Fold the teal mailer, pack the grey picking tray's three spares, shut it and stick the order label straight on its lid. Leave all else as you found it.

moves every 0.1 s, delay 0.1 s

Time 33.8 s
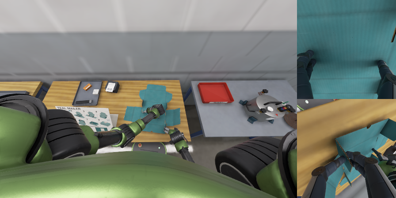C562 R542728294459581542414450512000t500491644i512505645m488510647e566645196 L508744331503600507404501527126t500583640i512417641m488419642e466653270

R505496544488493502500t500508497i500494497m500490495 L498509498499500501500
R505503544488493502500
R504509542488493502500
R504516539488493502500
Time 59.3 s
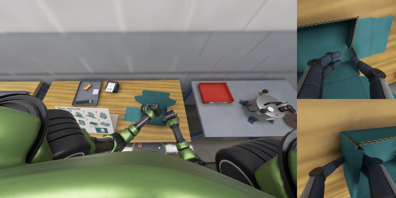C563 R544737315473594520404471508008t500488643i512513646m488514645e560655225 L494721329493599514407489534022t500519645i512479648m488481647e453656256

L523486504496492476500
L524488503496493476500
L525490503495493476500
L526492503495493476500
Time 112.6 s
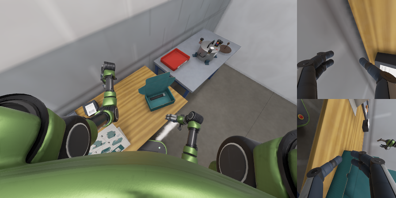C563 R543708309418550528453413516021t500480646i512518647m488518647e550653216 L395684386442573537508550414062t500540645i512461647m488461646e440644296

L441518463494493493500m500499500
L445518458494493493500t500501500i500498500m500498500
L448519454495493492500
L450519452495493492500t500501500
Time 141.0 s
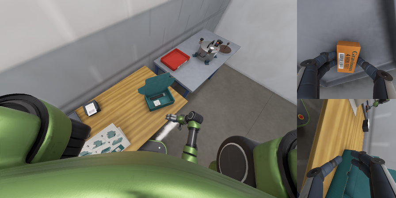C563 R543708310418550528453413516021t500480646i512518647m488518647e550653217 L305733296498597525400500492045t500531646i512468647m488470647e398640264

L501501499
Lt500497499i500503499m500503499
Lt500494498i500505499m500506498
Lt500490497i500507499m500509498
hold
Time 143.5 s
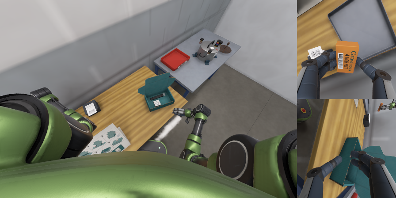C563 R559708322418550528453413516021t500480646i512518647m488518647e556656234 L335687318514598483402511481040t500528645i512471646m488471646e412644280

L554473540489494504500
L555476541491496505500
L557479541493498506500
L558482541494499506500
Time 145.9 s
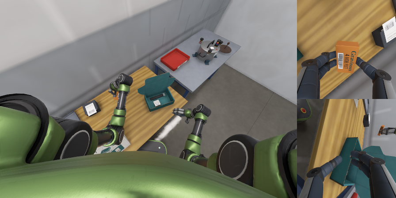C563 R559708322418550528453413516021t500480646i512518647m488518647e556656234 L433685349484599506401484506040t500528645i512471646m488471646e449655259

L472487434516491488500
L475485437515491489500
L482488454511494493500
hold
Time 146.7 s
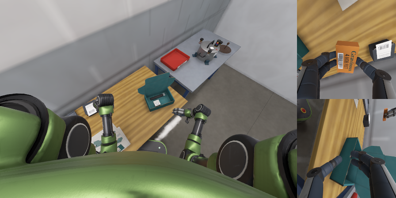C563 R559708323418550528453413516021t500480646i512518647m488518647e556656234 L422680325498597526400500492040t500528645i512471646m488471646e450654231

hold
hold
R500499498 L499499498
hold
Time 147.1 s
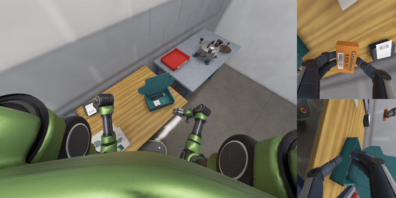C563 R559708323418550528453413516021t500480646i512518647m488518647e556656234 L422680325498597526400500492040t500528645i512471646m488471646e450654231

hold
hold
hold
B502495505
B506485514
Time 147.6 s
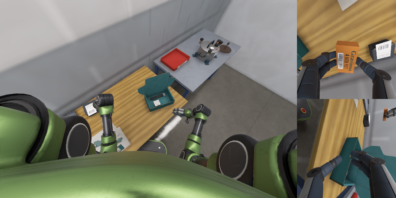C563 R559708323418550528453413516021t500480646i512518647m488518647e557656234 L422680325498597526400500492040t500528645i512471646m488471646e451654231

B511474524
R504501500 B515465533
B519457541
B523450547
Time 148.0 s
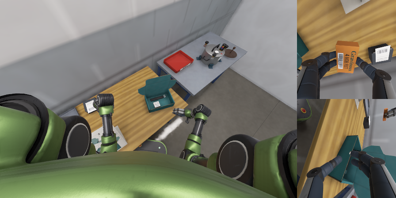C563 R560708323418550528453413516021t500480646i512518647m488518647e557656235 L423680325498597526400500492040t500528645i512471646m488471646e451654231

B526445553
B528442557
B528440558
B528440558
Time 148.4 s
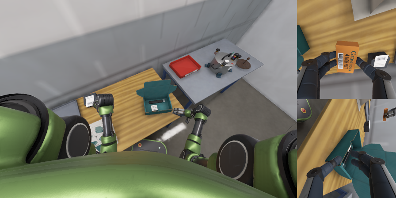C563 R559708323418550528453413516021t500480646i512518647m488518647e556656234 L422680325498597526400500492040t500528645i512471646m488471646e450654231

B527442556
B526446553
B523451548
B519457541
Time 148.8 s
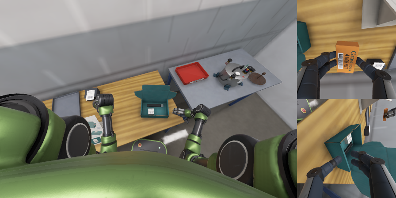C563 R558708322418550528453413516021t500480646i512518647m488518647e555656234 L421680325498597526400500492040t500528645i512471646m488471646e449654231

B515465533
B511475524
B506486515
B502495505
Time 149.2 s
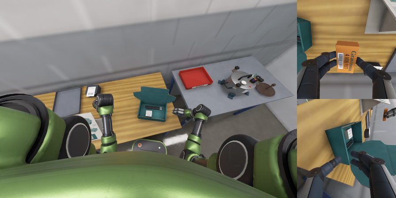C563 R558708322418550528453413516021t500480646i512518647m488518647e554656233 L421680324498597526400500492040t500528645i512471646m488471646e449653230

hold
hold
hold
hold
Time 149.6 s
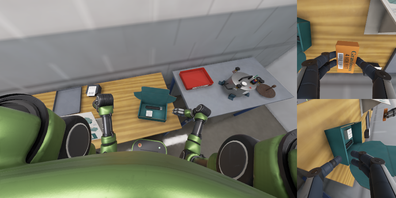C563 R560708322418550528453413516021t500480646i512518647m488518647e557656234 L423680325498597526400500492040t500528645i512471646m488471646e451654231

L525502503499500498500
L546506505499499496500
L563508503498500496500
L567509499498501496500
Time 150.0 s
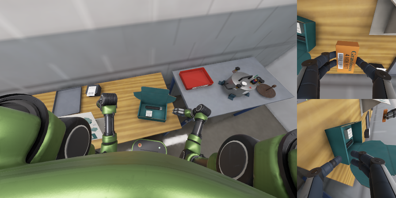C563 R559708322418550528453413516021t500480646i512518647m488518647e556656234 L433681326501597525400503492040t500528645i512471646m488471646e447654232

L569510491498504497500
L569511485499507498500
L568514481500511500500
L566517481501513501500
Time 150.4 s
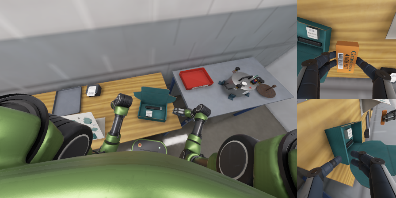C563 R559708322418550528453413516021t500480646i512518647m488518647e556656234 L457685323504597523400504498040t500528645i512471646m488471646e441654233

L565521489502513500500
L565523499503511499500
L566524508503509499500
L567523513503507498500
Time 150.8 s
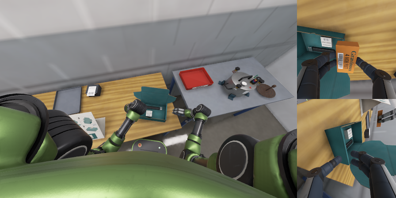C563 R559708322418550528453413516021t500480646i512518647m488518647e556656234 L478693321506597526401503511040t500528645i512471646m488471646e439655240

L568521514503505498500
L568518513503504498500
L569516510502503498500
L568516507502503498500m500510498
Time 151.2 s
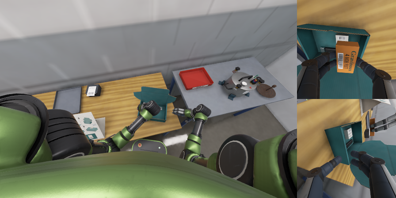C563 R559708322418550528453413516021t500480646i512518647m488518647e556656234 L501699326508596528401504516040t500528645i512471646m488471646e448656251

L564521503501501500500
L555525500500499501500
L537520499
L519510499499499500500
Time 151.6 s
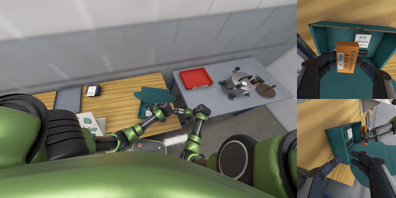C563 R559708322418550528453413516021t500480646i512518647m488518647e555656234 L520707327507595529401503516040t500528645i512471646m488472646e461654260

L505503499499500500500
hold
hold
hold
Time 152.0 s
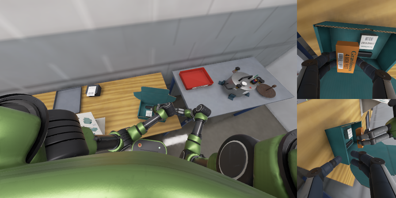C563 R559708322418550528453413516021t500480646i512518647m488518647e556656234 L522708327507596528401503516040t500528645i512471646m488472646e463654261

hold
hold
hold
L498500500
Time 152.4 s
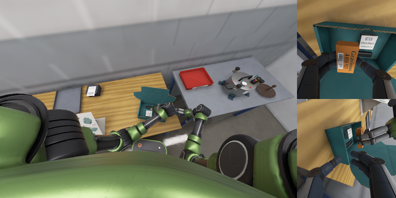C563 R559708322418550528453413516021t500480646i512518647m488518647e555656234 L521708327507596528401503516040t500528645i512471646m488472646e463654261

hold
hold
L499499499
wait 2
L499521498499499501500
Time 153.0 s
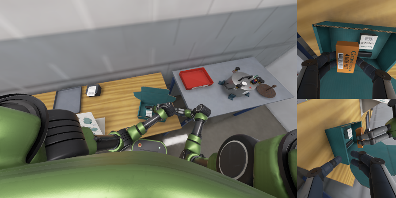C563 R559708322418550528453413516021t500480646i512518647m488518647e555656234 L521708327507596528401503516040t500528645i512471646m488472646e463654261

L499542497498499503500
L501557494498499503500
L505556493
L505547493499500501500
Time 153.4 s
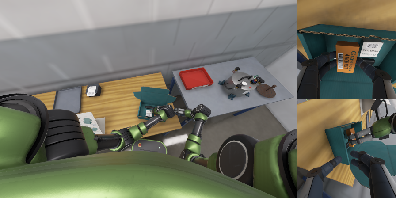C563 R559708322418550528453413516021t500480646i512518647m488518647e556656234 L522724326504596526401500515040t500528645i512471646m488472646e466653263

L503535495t500493498i500505499m500507498
L501521497t500498500i500502500m500503500
Lt500501500i500499500m500499500
L499503499t500502500i500498500m500498500
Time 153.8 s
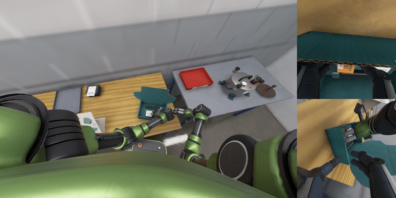C563 R559708322418550528453413516021t500480646i512518647m488518647e555656234 L523733325503597526401499515042t500530646i512471646m488471647e469652264

Lt500503500i500496500m500496500
Lt500503500i500495500m500496500
Li500495500
Li500495501
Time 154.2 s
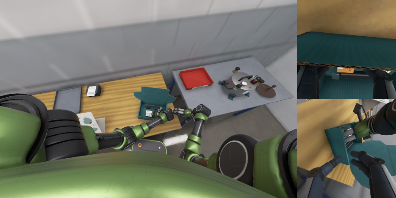C563 R559708322418550528453413516021t500480646i512518647m488518647e556656234 L523733325504597525401500515048t500533646i512468646m488467647e469652264

Li500495501
hold
L499500499i500496501
Li500496501
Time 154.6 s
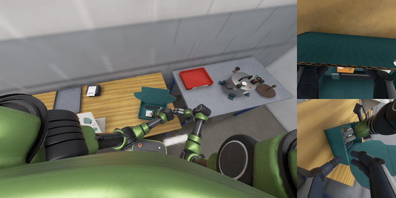C563 R559708322418550528453413516021t500480646i512518647m488518647e556656234 L523733325504597525401500515050t500533646i512466646m488467647e469652264

hold
hold
Li500497500
hold
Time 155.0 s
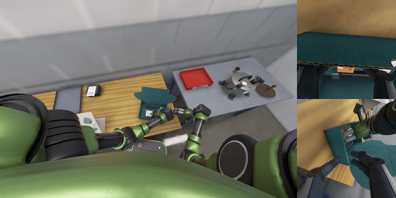C563 R559708322418550528453413516021t500480646i512518647m488518647e556656234 L523733325504597525401500515051t500533646i512464646m488467647e468653264

hold
R500491501504494496500 L500477500
R501483502508489491500 L500454500501501499500
R502476504511485487500 L498435500502503497500t500501500i500502500
R502474504512483486500 L492431500503506496500i500504500m500501500
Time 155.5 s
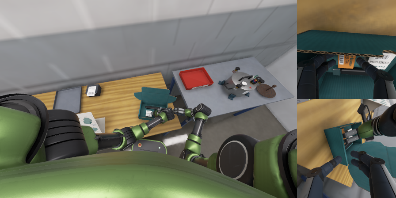C563 R559705323419553525447415508021t500480646i512518647m488518647e555656234 L523725325505597526401500516052t500533646i512463646m488467647e465653262

R501473504512483486500 L479437503503512494500t500498500i500502500m500502500
R501473505512483486500 L465445505503518494500t500493499i500503500m500505500
R501473506512483485500 L453453506504522495500t500499500i500501500m500501500
R501473508512484485500 L446456505505524497500t500496499i500504499m500503499
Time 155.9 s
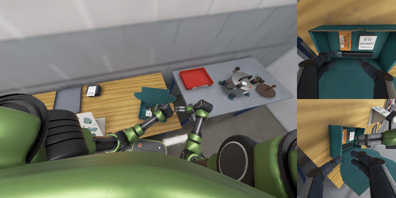C563 R560697324424563517435426486021t500480646i512518647m488518647e556656234 L516704326515595527405506530046t500530645i512466646m488469647e452656255

R500473511512484484500 L443456503506523499500t500502500i500504500m500501500
R499473514513485484500t500499500i500501500m500501500 L442455501507523501500t500499500m500502500
R497474516513485484500 L443454500507522502500t500499500i500501500
R497475517513485485500 L444452500507521501500t500494499i500502499m500504499
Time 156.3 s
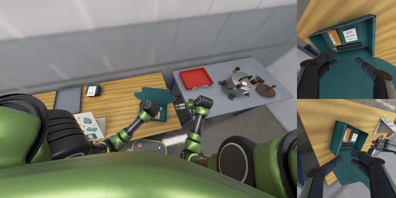C563 R561688328435574514427442463021t500480646i512519647m488519647e557656235 L499690328524593527417506555043t500530645i512469646m488471646e439655242

R497477517513484485500 L447450502508519499500t500500501i500500501m500501500
R498480517513484486500m500501500 L450451506508519497500t500498500i500503500m500503500
R498482517513484486500 L457460517506520497500t500499501i500502501
R498483516513484486500 L465473530505522498500t500496500i500505500m500504500
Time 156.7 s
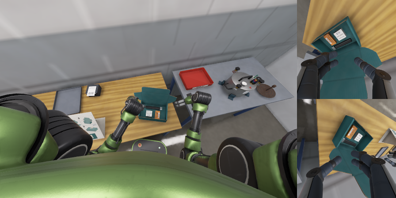C563 R561681335446583514427462443023t500479646i512519647m488519647e558656238 L481674329532591528432502573039t500528645i512471646m488473646e437653230

R499484516513484486500 L474489545502523499500t500496500i500505500m500504500
R499484517513484485500t500499500i500501500 L480503555500524501500t500495500i500505500m500504500
R499484517513485485500 L482509563499524503500i500505500m500504500
R499484516513485486500 L482509563499523503500t500499500i500501500m500499500
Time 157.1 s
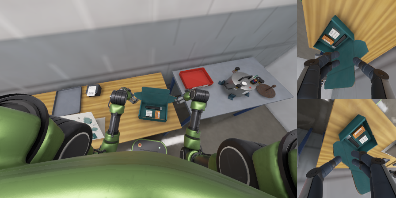C563 R561676340457589518435484426023t500479646i512520647m488520647e558656239 L473671344540590519453502588029t500523645i512476647m488478646e447655243

R499488511509490490500 L485505546500517502500t500497499i500503499m500503500
Lt500499500i500502500m500501500
R500497500502498498500 Lt500497500i500503500m500502500
R500498498 L499499499t500494498i500505499m500504499
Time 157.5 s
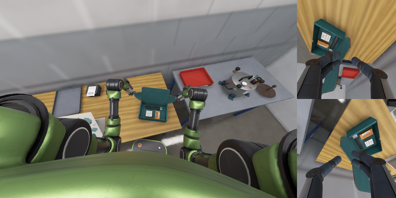C563 R561673344465591522443498418024t500479646i512520647m488520647e558656238 L469673358541591511470502595024t500520645i512479646m488480646e448656255

Lt500501500i500501500m500500501
hold
Lm500499501
Lt500502501
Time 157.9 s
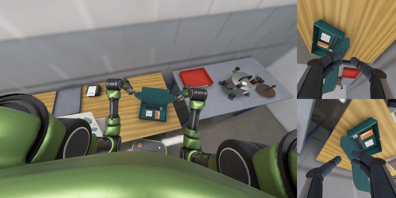C563 R560672344465591522443498418024t500479646i512520647m488520647e558656239 L469673358540591511470501595023t500520645i512481646m488480647e448656256

R499500500 L501500499
hold
R500500499
hold
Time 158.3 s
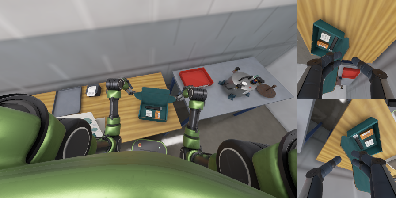C563 R560673344465591522443498418024t500479646i512520647m488520647e558656239 L469673358540591511470501595024t500521646i512481646m488480647e448656256

hold
hold
R494518505t500501500m500499500 L509518501t500497500i500502501m500502500
R489534509500499500500t500504499i500497499m500497499 L518534502500499500500t500496499i500502500m500503499
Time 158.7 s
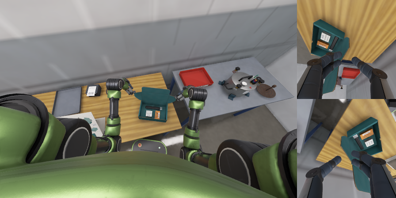C563 R560674345465591522443498418024t500479646i512520647m488520647e558656239 L470674358540591511470501595023t500521646i512481646m488480647e448656255

R486543511t500504500i500497500m500496500 L522543502t500497500i500503500m500504500
R488537509t500503499i500498499m500497499 L520538501500499500500t500497499m500503499
R492524505501499500500t500506498i500495499m500495499 L512524500t500494498i500505498m500505498
R496512502t500501500i500499500m500499500 L506512499t500499500i500501500m500501500
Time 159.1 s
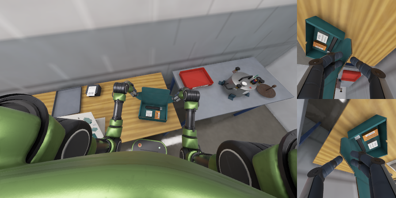C563 R556686348465591521444498417016t500483645i512517646m488516646e558656238 L476687359540591511469502595015t500516645i512484646m488484646e448656253

Rt500504499i500497499m500497499 Lt500497499i500503499m500503499
Rt500500501i500499501m500499501 Lt500496499i500503499m500504499
Rt500503501i500497501m500496501 Lt500493497i500506498m500506498
Lt500493497i500506498m500506498
